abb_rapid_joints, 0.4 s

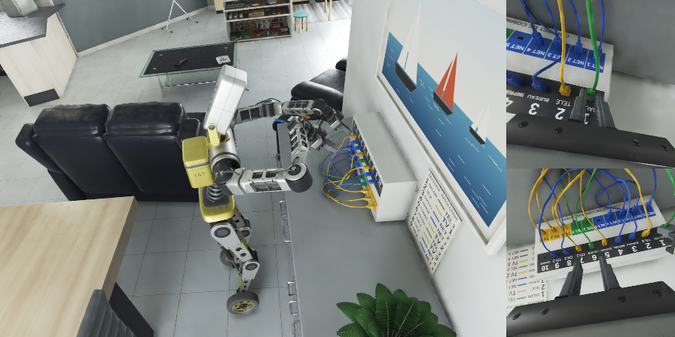R joints 110 33 -91 112 59 -91 87, 527 -117 1201, 76 -13 -64, 17 98 1, 30. L joints 81 19 -66 69 49 -69 37, 687 88 1116, 69 -14 -71, 18 98 -1, 15. Torso joints 472. Base. Camera 59 -1157 2114, 7 74 -67, 98 -19 -10
T_ROB_R: MoveAbsJ [109.8,33.2,-91.2,111.7,58.7,-90.6,87.3], vmax, fine, tool0;
T_ROB_R: g_MoveTo 29.8;
T_ROB_L: MoveAbsJ [81.1,19.2,-66.2,68.9,48.8,-68.8,36.9], vmax, fine, tool0;
T_ROB_L: g_MoveTo 14.7;
Set_torso [472.1];
Set_base [0.0,0.0,0.0];

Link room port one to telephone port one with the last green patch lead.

T_ROB_R: MoveAbsJ [109.7,33.2,-91.2,111.5,58.6,-90.5,87.2], vmax, fine, tool0;
T_ROB_L: MoveAbsJ [81.9,16.4,-66.0,62.8,49.3,-66.8,34.1], vmax, fine, tool0;
T_ROB_L: g_MoveTo 0.0;
